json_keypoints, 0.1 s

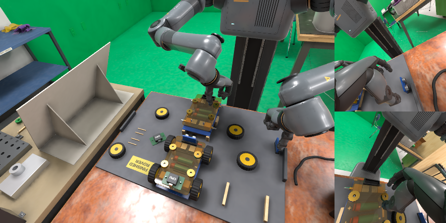R 453 -16 111, 0 0 -100, -93 38 0, 43, tips 17 17 124, 26 76 125, 6 76 125, -13 40 67. L 514 214 87, -2 -1 -100, 92 40 -2, 45, tips 17 -4 123, 27 -88 125, 6 -44 75, -13 -40 66. Camera 992 161 595, -56 -45 -69, -53 84 -12
{"right": {"points": [452.7, -16.4, 230.9, 481.9, -28.2, 111.0, 424.0, -4.7, 110.9], "thumb": [16.6, 17.2, 123.7], "index": [26.2, 76.1, 125.1], "middle": [5.6, 76.3, 124.7], "ring": [-13.1, 40.3, 66.7]}, "left": {"points": [516.8, 215.2, 207.4, 543.7, 227.3, 86.6, 484.1, 201.6, 88.2], "thumb": [16.5, -4.1, 123.4], "index": [27.3, -87.6, 124.6], "middle": [5.6, -43.5, 74.9], "ring": [-13.1, -40.3, 66.2]}}

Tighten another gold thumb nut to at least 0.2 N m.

{"right": {"points": [452.8, -16.4, 230.8, 482.0, -28.4, 110.9, 424.3, -4.7, 110.7], "thumb": [16.5, 17.2, 123.7], "index": [26.5, 76.9, 125.0], "middle": [5.6, 76.3, 124.8], "ring": [-13.2, 40.3, 66.8]}, "left": {"points": [517.0, 215.7, 207.0, 543.8, 227.7, 86.3, 484.5, 202.2, 87.8], "thumb": [16.6, -4.2, 123.5], "index": [27.0, -87.8, 124.6], "middle": [5.6, -43.5, 75.0], "ring": [-13.2, -40.2, 65.8]}}
